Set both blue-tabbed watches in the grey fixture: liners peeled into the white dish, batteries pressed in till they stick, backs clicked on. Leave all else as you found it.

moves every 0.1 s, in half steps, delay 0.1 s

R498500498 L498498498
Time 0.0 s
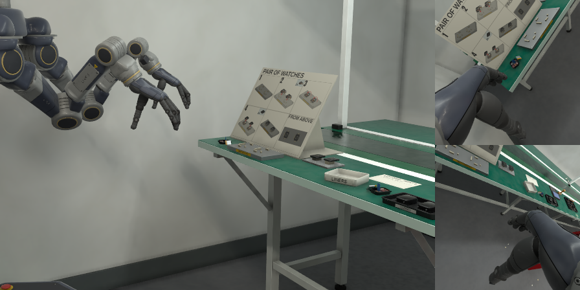C511 R455561634500600500600500507096t515488623i521606624m504606625r487607622l472604602e382557667 L457563745500600500400500493096t515512623i521394624m504394625r487393622l472396602e379565763

R489500498 L490498504
R475498496 L478498512
R465498496 L458498527
R463498496 L436498543
R473500496 L424498553
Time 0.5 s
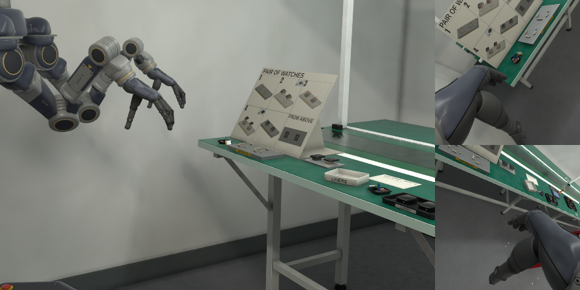C511 R448561634500600500600500507096t515488623i521606624m504606625r487607622l472604602e379559667 L448563751500600500400500493096t515512623i521394624m504394625r487393622l472396602e372568763

L420498556
R498500498 L420498556
L420498556e441512501
L425498553e440504506
L436498545e437494514
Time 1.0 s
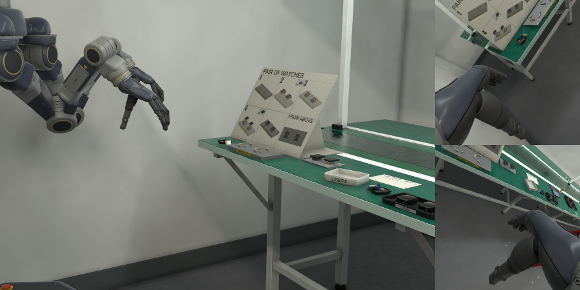C511 R447561634500600500600500507096t515488623i521606624m504606625r487607622l472604602e378559667 L427562767500600500400500493096t515512623i521394624m504394625r487393622l472396602e355573763

L453500532e446490515
L469500519e463492510
L485498508e483494507
hold
hold
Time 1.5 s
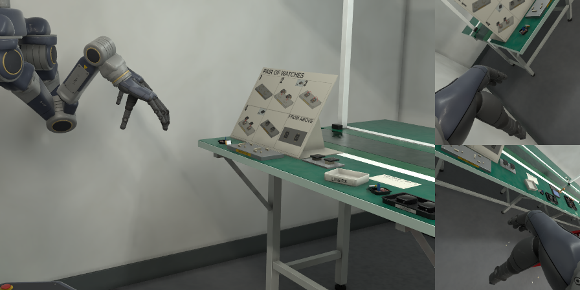C511 R447561634500600500600500507096t515488623i521606624m504606625r487607622l472604602e378559667 L420563772500600500400500493096t515512623i521394624m504394625r487393622l472396602e346571766

hold
L498498498
hold
R495498497 L495496497
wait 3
B501498502
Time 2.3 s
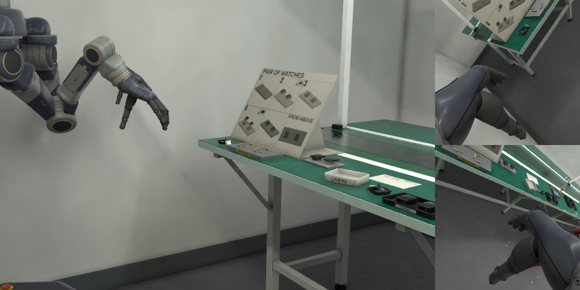C511 R447561634500600500600500507096t515488623i521606624m504606625r487607622l472604602e378559667 L419562772500600500400500493096t515512623i521394624m504394625r487393622l472396602e346571766

B505494507
B510488514
B516483521
B521477528
B526472534
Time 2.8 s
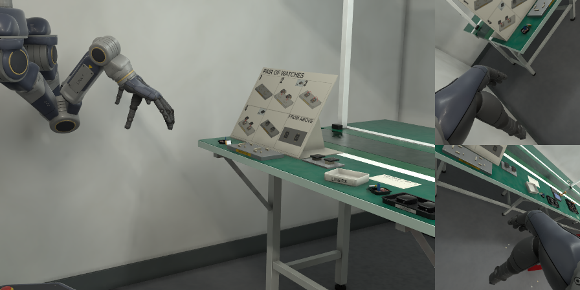C511 R454561634500600500599500512096t515488623i521606624m504606625r487607622l472604602e385559663 L419562771500600500401500488096t515512623i521394624m504394625r487393622l472396602e347571760

B530467540
B534463545
B538460550
B541457554
B543454557
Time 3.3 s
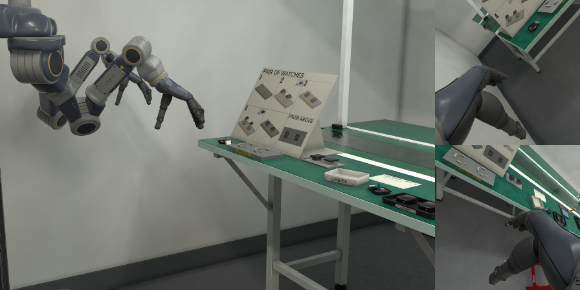C511 R477561637500600500596500528096t515488623i521606624m504606625r487607622l472604602e406559654 L420562766500600500404500471096t515512623i521394624m504394625r487393622l472396602e351571742

B546452560
B548450562
B548449563
B548449563
B549450563
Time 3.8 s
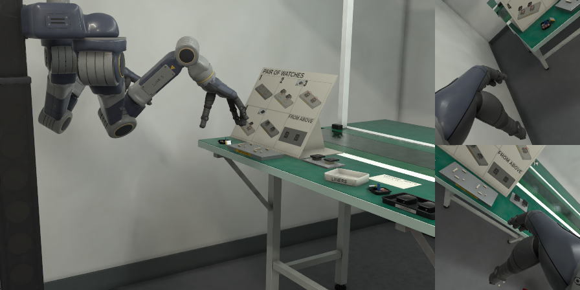C511 R508561648500600500587500550096t515488623i521606624m504606625r487607622l472604602e435559648 L422562760500600500413500450096t515512623i521394624m504394625r487393622l472396602e361571720

B548451562
B546452560
B543454557
B541457554
B537460550
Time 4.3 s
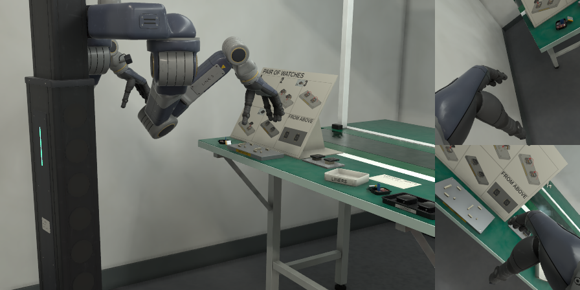C511 R535561665500600500573500569096t515488623i521606624m504606625r487607622l472604602e463559648 L426562755500600500427500431096t515512623i521394624m504394625r487393622l472396602e375571702

B534464545
B530468539
B525472533
B520477527
B515483521
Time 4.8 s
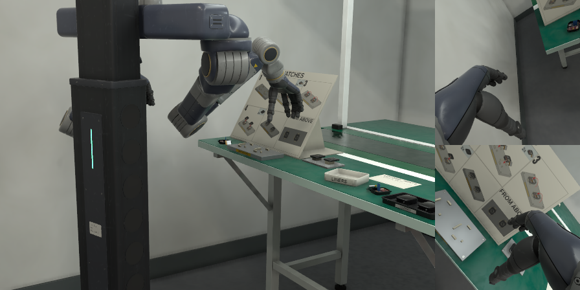C511 R550561680500600500561501579096t515488623i521606624m504606625r487607622l472604602e480559652 L429562752500600500439500421096t515512623i521394624m504394625r487393622l472396602e385571693

B510489515
B505494507
hold
hold
hold
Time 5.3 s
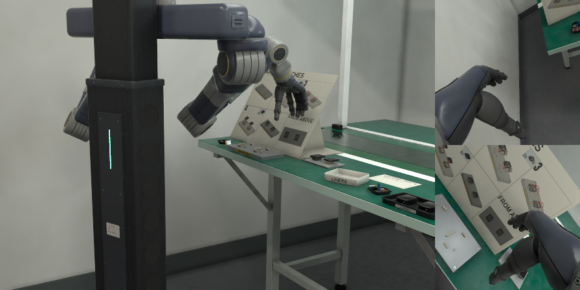C511 R553561684500600500559500581096t515488623i521606624m504606625r487607622l472604602e483559653 L429562751500600500442500419096t515512623i521394624m504394625r487393622l472396602e387571691

hold
hold
hold
hold
hold
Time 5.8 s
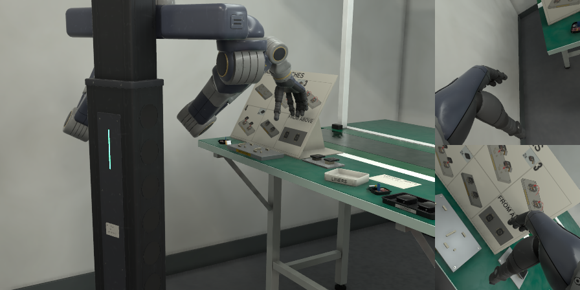C511 R553561684500600500559500581096t515488623i521606624m504606625r487607622l472604602e484559653 L429562751500600500442500419096t515512623i521394624m504394625r487393622l472396602e387571691

Rm500498500
Ri498500500m500481499r500489501l500498501
Ri496500500m500456485r500458494l502476507
Ri495500500m502445462r502437467l506446496
Rm502459456r503449447l507439468
Ri498500500m502482469r502476456l505461455
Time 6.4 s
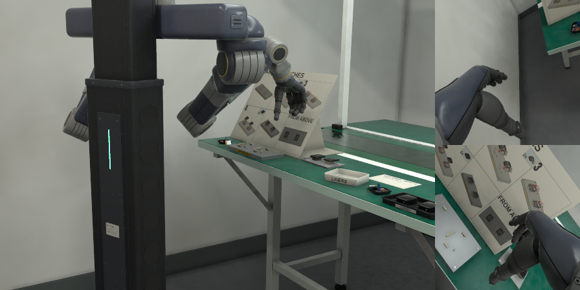C511 R553561684500600500559500581073t515488623i516605624m505548591r489543591l477550598e484559653 L429562751500600500442500419096t515512623i521394624m504394625r487393622l472396602e387571691

Rr501496479l501489465
Rm500499493l500501483
Rt500501500i500499500r500501495
R500496498t500509501i500491501r500501496l501500497
R500488498t500513501i500488501
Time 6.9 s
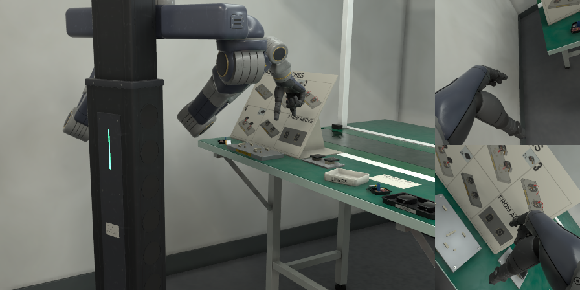C511 R553561684500600500559500581067t515490624i516602625m506544575r490540567l479539560e484559653 L429562751500600500442500419096t515512623i521394624m504394625r487393622l472396602e387571691

R488490512500504500500t500514499i499485495
R469498535500508500500t500512493i500486489
R452510554500514500500t500513486i500487484
R442520566500522500500t501512490i500495498m500500499
R438526569502528500500t500512497i501491498m500500497r500500498l500500498e461510460
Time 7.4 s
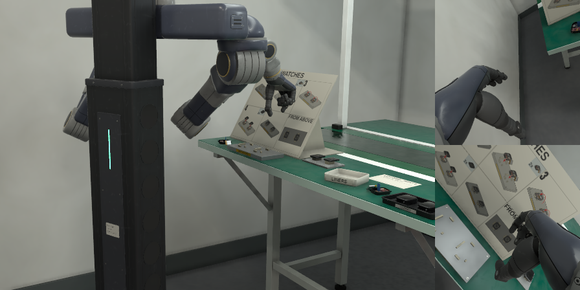C511 R544562695500600499567501574034t516513613i515580612m506544575r490540566l479539560e477560648 L429562751500600500442500419096t515512623i521394624m504394625r487393622l472396602e387571691

R438528569502532500500t500502495i500499496m501500500r500500499l500500499
R439528571502534500500t500504496i501495496m500500499r500500499
R439528571502536500500t500510494i501491497m500500498r500501498l500501498
R439528571502536500500t500499500i500500499m500500501r500500501l500500501
R439528571502536500500t500503500i501496496m500500499r500500499l500500499
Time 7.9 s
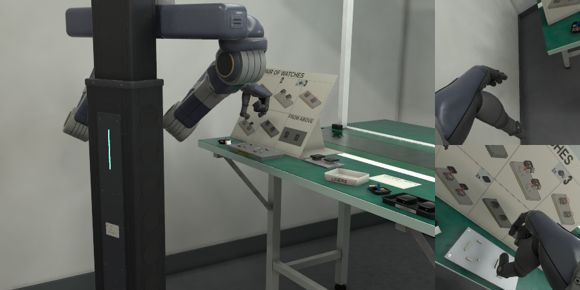C511 R526570715500600500587500549019t516523608i517570610m506544572r490540564l479540558e471559644 L429562751500600500442500419096t515512623i521394624m504394625r487393622l472396602e388571691

R441528570500536502500t500492499i499508498m500500502r500500502l500500501
R439528571500534502500l500500501e500456536
R440528569502530500500t500494499e504452540
R438530569502526500500
R448532557502520502500
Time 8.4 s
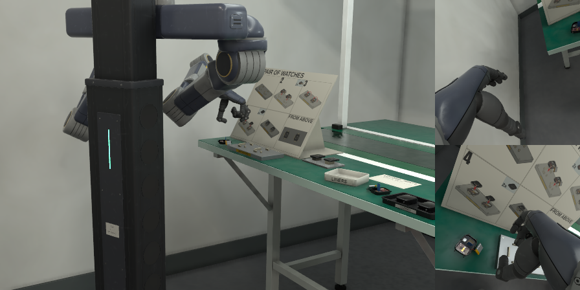C511 R510578735501600499598499521031t516515608i516578608m506543574r490540566l478539559e473548654 L429562751500600500442500419096t515512623i521394624m504394625r487393622l472396602e387571691

R466534538502514502500
R481530519
R491522506500502502500
R498514498
hold
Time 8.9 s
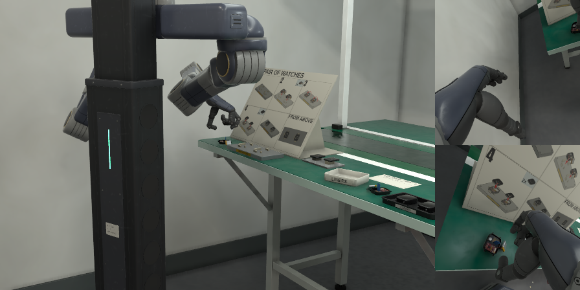C511 R504585741500600500599500514031t516515608i516578608m506543574r490540566l478539560e477544659 L429562751500600500442500419096t515512623i521394624m504394625r487393622l472396602e388571691

hold
R502500498
R504508501
R507518505
R507530507500498500500
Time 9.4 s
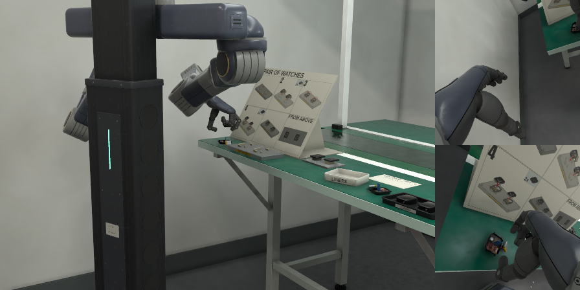C511 R505588742500600500599500515031t516515608i516578608m506543574r490540566l478539560e478544659 L429562751500600500442500419096t515512623i521394624m504394625r487393622l472396602e388571691

R507536505
R504530501502498500500
R502522500
R500514498
R502510498
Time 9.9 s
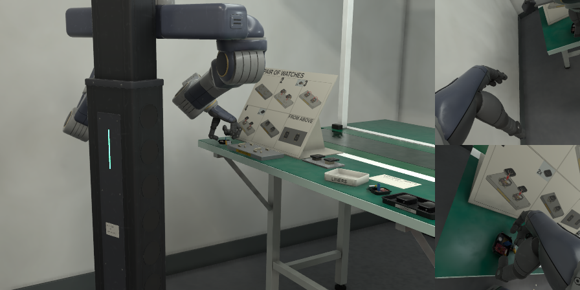C511 R506595743500600500599500516031t516515608i516578608m506543574r490540566l478539560e480546659 L429562751500600500442500419096t515512623i521394624m504394625r487393622l472396602e387571691

R502506498
R501504496
hold
hold
R500498498
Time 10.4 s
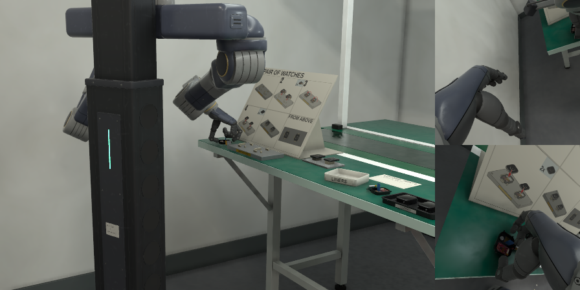C511 R506597743500600500599500516031t516515608i516578608m506543574r490540566l478539560e480547659 L429562751500600500442500419096t515512623i521394624m504394625r487393622l472396602e388571691

hold
hold
Rt500503499i500496500
Rt501504499i501495500
Rt501504499i501495500
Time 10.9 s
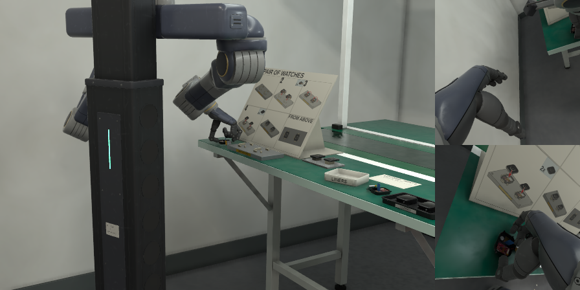C511 R506597743500600500599500516027t516517607i516575608m506543574r490540566l478539560e480547659 L429562751500600500442500419096t515512623i521394624m504394625r487393622l472396602e388571691

Rt501505499i501495500
hold
Rt499500500i500499500
Rt499503499i500496498m500500498r500500498l501500499
Rt500503499m500500497r500500497l501500497
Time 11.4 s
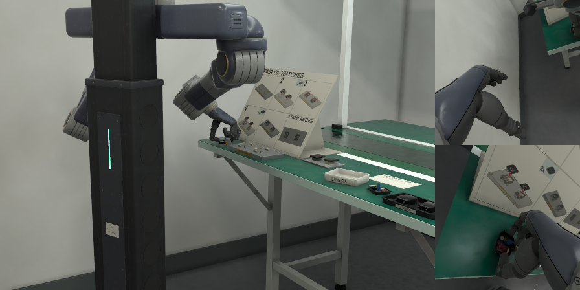C511 R506596743500600500599500516024t516519607i517572608m506544574r490540566l479539559e480547659 L429562751500600500442500419096t515512623i521394624m504394625r487393622l472396602e388571691

Rt501504499m500500497
R500498498i501495499m500500497r500500497
R500494498t500505499i501494499m500500497r500500497l500500498
R501484496t500506498i501493498m500500497l500500498
R501476496t500507498i501492497m500500497r500500497l500500498
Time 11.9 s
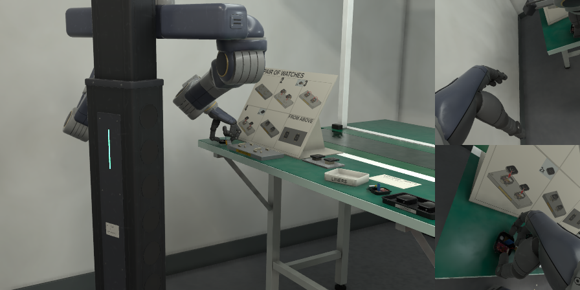C511 R506595743500600500599500516023t517520607i517573608m506544569r490540561l479539555e480547659 L429562751500600500442500419096t515512623i521394624m504394625r487393622l472396602e388571691

R500468498t500508498i501491497m500500497l500501498
R500462498
R502468498t500509498m500500497r500501498l500501498
R502478498e494486503
R499488496
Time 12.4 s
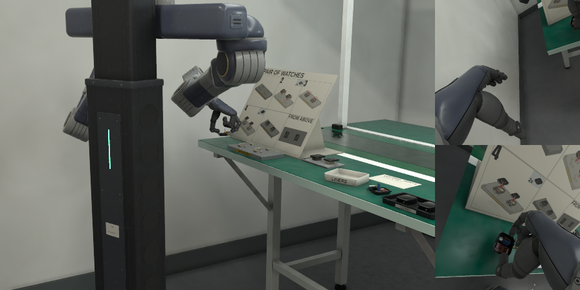C511 R506588744500600500599500516023t517520607i517572608m506544564r490541558l478541553e479544660 L429562751500600500442500419096t515512623i521394624m504394625r487393622l472396602e388571691

Rt500509497m500501499r499501498l500501498
hold
hold
R502490498m500501499r500502499
R505478493500498500500
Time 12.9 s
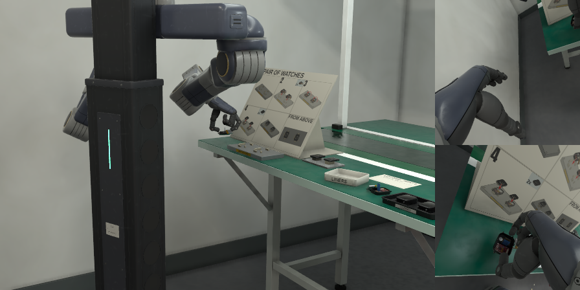C511 R506586743500600500599500516024t517520607i517572608m506545563r490542556l478542551e478543660 L429562751500600500442500419096t515512623i521394624m504394625r487393622l472396602e388571691

R518464473500492500500
R530460450500484500500
R542470434500474500500
R547482428500470500500e475554445
R549494427500468498500e483552448
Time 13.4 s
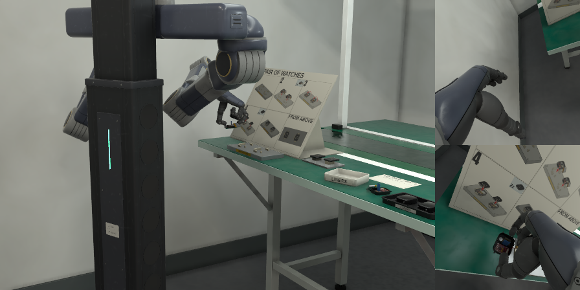C511 R515579731500600501594500533024t517520607i517572608m506545562r490543556l478542551e471554649 L429562751500600500442500419096t515512623i521394624m504394625r487393622l472396602e387571692

R547506428500468498500e496552450
R542522434500472500500e504550453
R536534448498478500500
R523536468498488498500
R510530486500496498500
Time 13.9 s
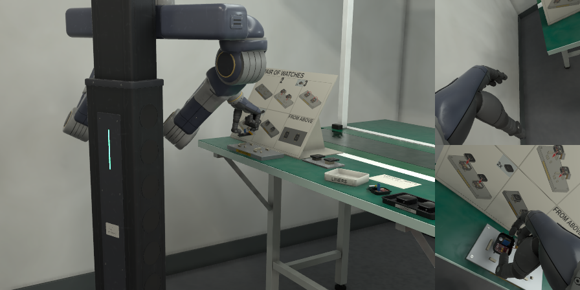C511 R525585716500600500584500554024t517520607i517572608m506545562r490543556l478542551e472566637 L429562751500600500442500419096t515512623i521394624m504394625r487393622l472396602e387571692

R501518496500498500500
R500508498
R500504498
hold
hold
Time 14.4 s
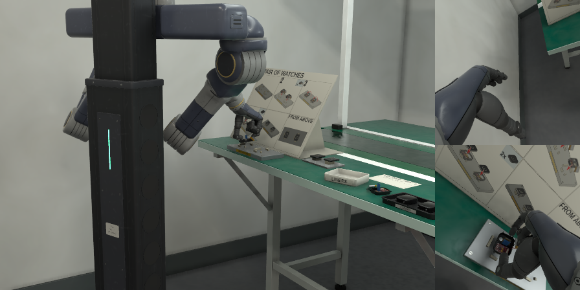C511 R525588716500600500584500555024t517520607i517572608m506545562r490543556l478542551e473568635 L429562751500600500442500419096t515512623i521394624m504394625r487393622l472396602e387571692

hold
R499506496
R499512494
R499514494
R499512496
R500508498
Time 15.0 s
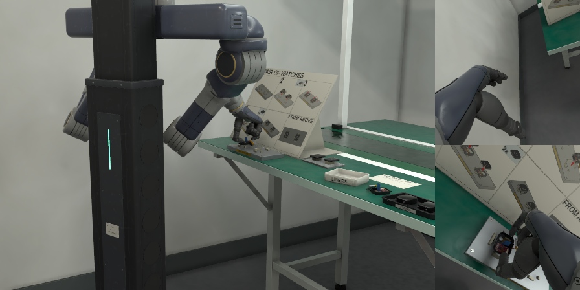C511 R525591715500600500584500555024t517520607i517572608m506545562r490543556l478542551e474570634 L429562751500600500442500419096t515512623i521394624m504394625r487393622l472396602e387571692

R500506498
R502504500
R503502504
R505502505
R505502505502500500500
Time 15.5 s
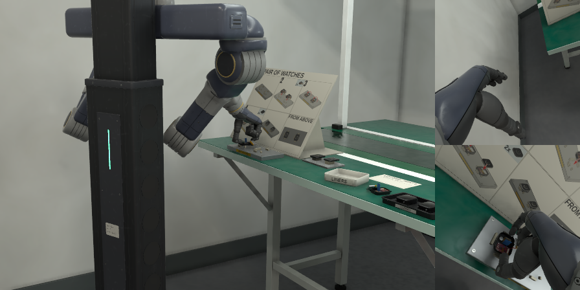C511 R524592716500600499584500555025t517519607i517572608m506545562r490543556l478542551e474569634 L429562751500600500442500419096t515512623i521394624m504394625r487393622l472396602e387571692

hold
hold
R504500499
R503502495
R503504495
R503504495
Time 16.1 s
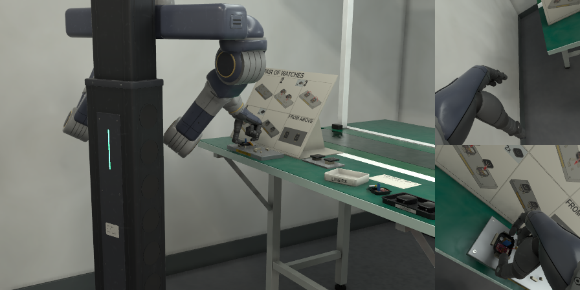C511 R524592716500600500584500555025t517519607i517572608m506545562r490543556l478542551e474570634 L429562751500600500442500419096t515512623i521394624m504394625r487393622l472396602e387571692

Rt499509497
hold
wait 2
R503500495
R503492495
R504484497
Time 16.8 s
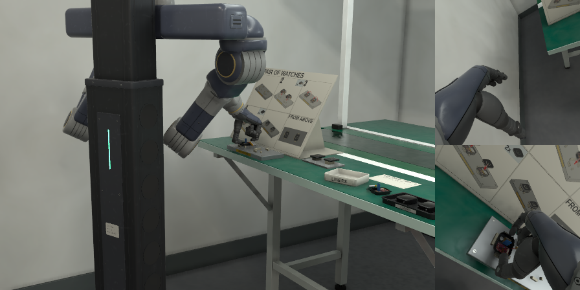C511 R524592715500600500584500555024t517519607i517572608m506545562r490543556l478542551e474570634 L429562751500600500442500419096t515512623i521394624m504394625r487393622l472396602e387571692

R502480498
R502482498
R502490498
hold
hold
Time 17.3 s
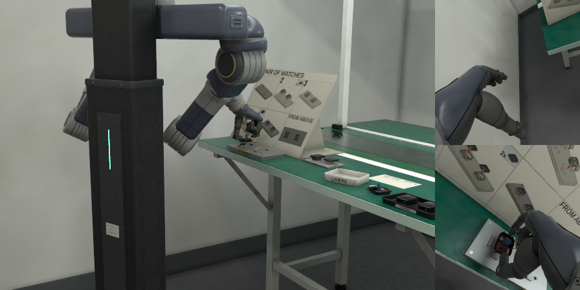C511 R525588715500600500584500555024t516520607i516572608m506545562r490543556l478542551e474569635 L429562751500600500442500419096t515512623i521394624m504394625r487393622l472396602e387571692

hold
R497504496
R495510497500502500500
R495514497
R498512498
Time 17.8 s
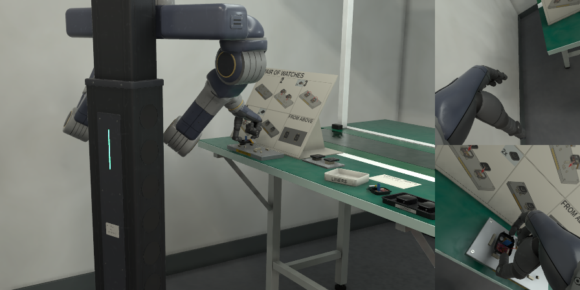C511 R524590715500600500584500554024t516520607i516572608m506545562r490543556l478542551e474570634 L429562751500600500442500419096t515512623i521394624m504394625r487393622l472396602e387571692

R500508498
R502504498
R502504500
R503504504
R503502506e495492507
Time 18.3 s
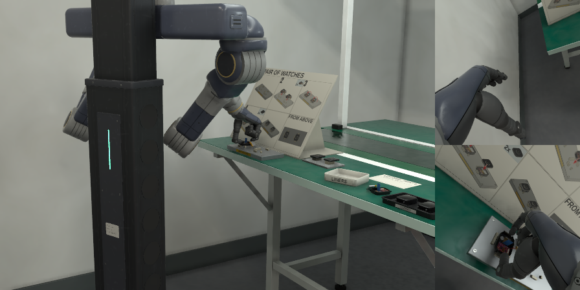C511 R524592716500600500584500554024t516520607i516573608m506545562r490543556l478542551e474570634 L429562751500600500442500419096t515512623i521394624m504394625r487393622l472396602e387571692

R503498504
R503498504
hold
R502498498
R501500494
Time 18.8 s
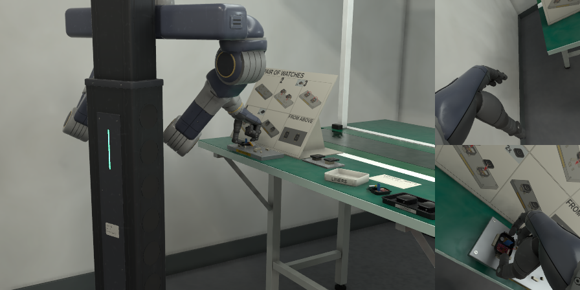C511 R524592716500600500584500554024t516519607i517572608m506545562r490543556l478542551e473569634 L429562751500600500442500419096t515512623i521394624m504394625r487393622l472396602e387571692

R501502494
R501502494
hold
hold
hold
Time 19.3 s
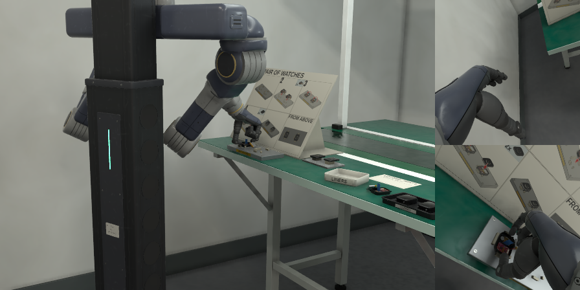C511 R524593716500600500584500554024t516520607i517572608m506545562r490543556l478542551e473570633 L429562751500600500442500419096t515512623i521394624m504394625r487393622l472396602e387571692

R500500498t499505499i501495499
Rt499500500i500499500
Rt500498500i500502500
Rt499497500i499503500
Rt499496500i499505500
Rt500496501i499505501m500499504r500499502l500499501
Ri499504500m500499506r500498506l501498505
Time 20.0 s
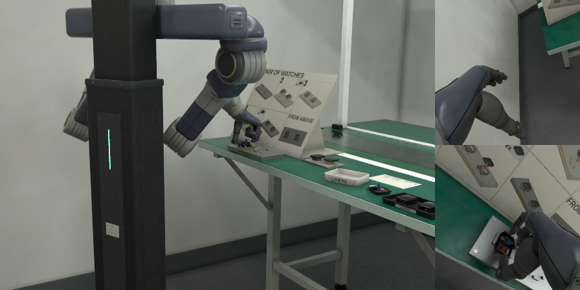C511 R524593716500600500584500554031t516515607i516577608m506545563r490543556l478541551e473570633 L429562751500600500442500419096t515512623i521394624m504394625r487393622l472396602e387571692

Rt500499500i500502500r500499504l500499504
R502496498m500500506r500497504l500500504
R501494496t500501500m500500505r500498504l500499504
R499486494m500499505l501499504
R499474492l501499503
